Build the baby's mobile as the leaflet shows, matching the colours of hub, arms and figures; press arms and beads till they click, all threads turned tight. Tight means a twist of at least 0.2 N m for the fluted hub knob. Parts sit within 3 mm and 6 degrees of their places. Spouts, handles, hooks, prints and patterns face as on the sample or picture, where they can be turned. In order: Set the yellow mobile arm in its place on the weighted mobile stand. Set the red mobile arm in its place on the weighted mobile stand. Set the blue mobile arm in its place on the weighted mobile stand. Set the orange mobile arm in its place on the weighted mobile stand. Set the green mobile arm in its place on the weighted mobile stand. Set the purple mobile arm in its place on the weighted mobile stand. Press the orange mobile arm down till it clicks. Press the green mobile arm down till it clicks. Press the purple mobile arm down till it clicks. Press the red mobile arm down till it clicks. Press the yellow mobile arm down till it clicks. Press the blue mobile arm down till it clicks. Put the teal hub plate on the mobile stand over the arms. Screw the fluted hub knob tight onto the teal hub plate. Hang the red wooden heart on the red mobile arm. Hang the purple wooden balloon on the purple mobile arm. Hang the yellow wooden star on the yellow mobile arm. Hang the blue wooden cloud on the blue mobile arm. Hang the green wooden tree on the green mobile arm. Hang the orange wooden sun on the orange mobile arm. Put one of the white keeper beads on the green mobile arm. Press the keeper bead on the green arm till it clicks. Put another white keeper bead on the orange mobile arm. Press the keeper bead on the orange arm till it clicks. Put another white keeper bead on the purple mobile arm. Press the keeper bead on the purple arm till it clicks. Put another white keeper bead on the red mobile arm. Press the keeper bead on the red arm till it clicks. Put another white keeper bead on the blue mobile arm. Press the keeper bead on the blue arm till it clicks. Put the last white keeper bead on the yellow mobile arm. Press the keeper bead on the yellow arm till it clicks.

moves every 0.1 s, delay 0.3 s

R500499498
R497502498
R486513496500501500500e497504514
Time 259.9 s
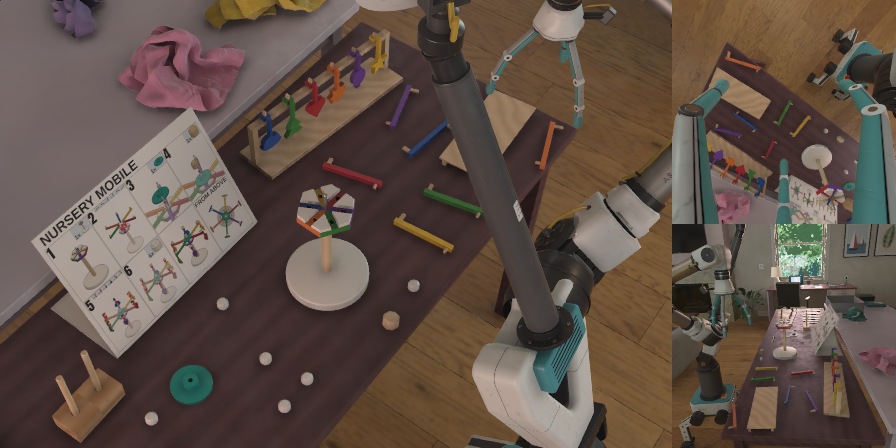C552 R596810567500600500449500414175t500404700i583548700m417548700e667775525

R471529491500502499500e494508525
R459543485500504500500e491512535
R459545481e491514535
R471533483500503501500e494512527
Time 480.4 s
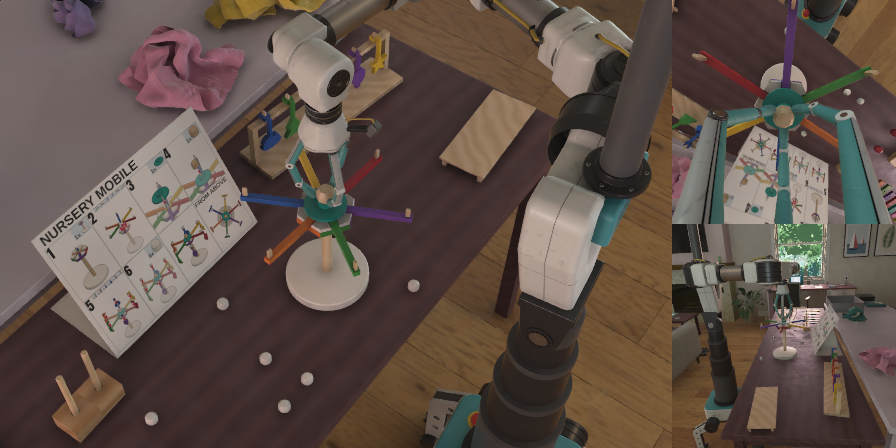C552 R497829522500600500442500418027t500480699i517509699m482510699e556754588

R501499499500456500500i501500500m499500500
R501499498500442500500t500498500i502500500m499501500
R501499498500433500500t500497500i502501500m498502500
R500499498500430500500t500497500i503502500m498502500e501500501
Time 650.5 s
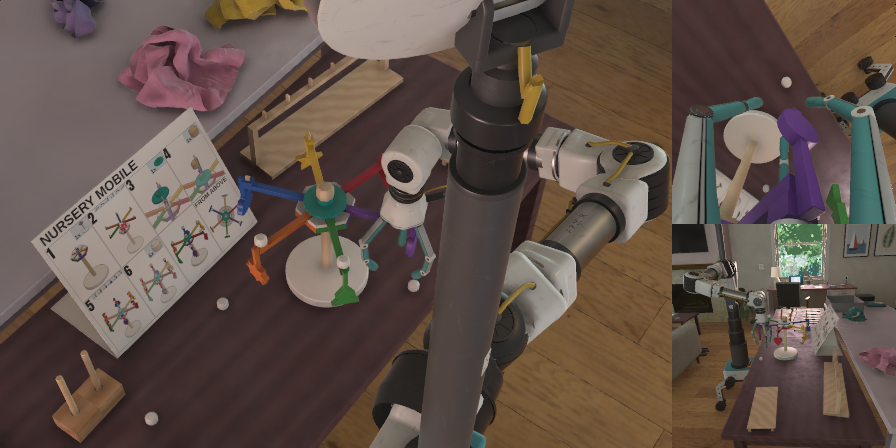C552 R530868513497600501477500403074t500457700i538522700m462522700e608768476

hold
R502516500
R504510499
R506503498
R506492498
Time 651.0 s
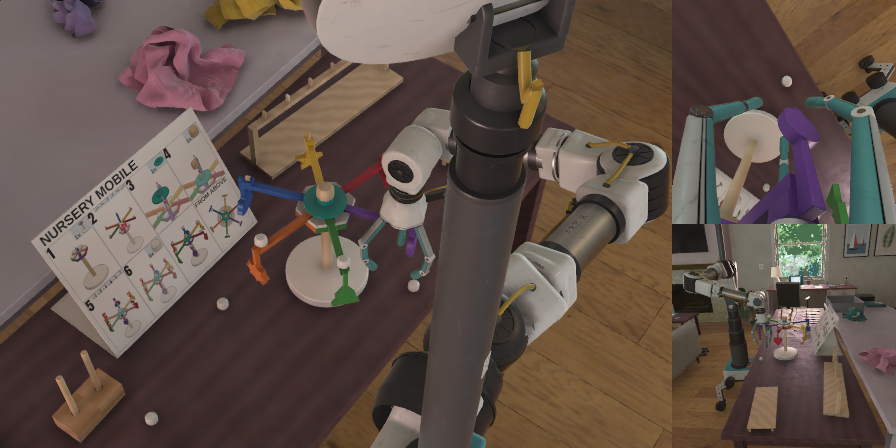C552 R530868513496600501477500403074t500457700i538522700m462522700e608768476

R505480498
R502462498
R500446497
R499436496e507501493
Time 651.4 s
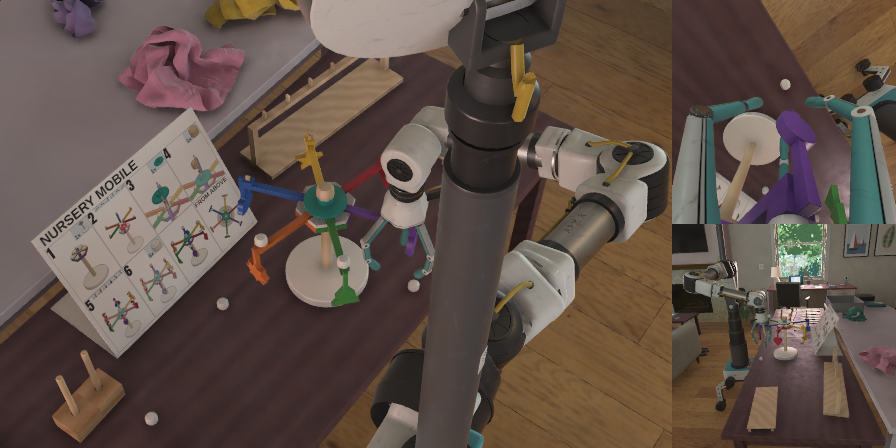C552 R531867513499600500477500403074t500457700i538522700m462522700e609768475

R500432497e505501495
R501431498e503502497
R502431498500499500500t500503500i497499500m503498500
R512438497500497501500t500509500i493496500m507495500
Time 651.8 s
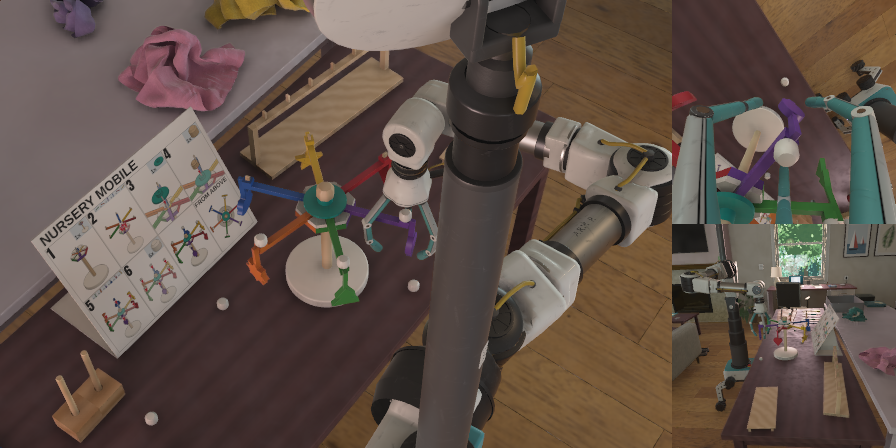C552 R531850513499600500476500403074t500457700i538522700m462522700e611768473

R525446496501494502500t500513500i490494500m511494500
R544460495501490504500t500512500i490494500m511494500e530498466
R556475494502486506500t500506498i493496498m508496498e539498451
R558500495503482508500t500520494i475486492m525486492e542502441
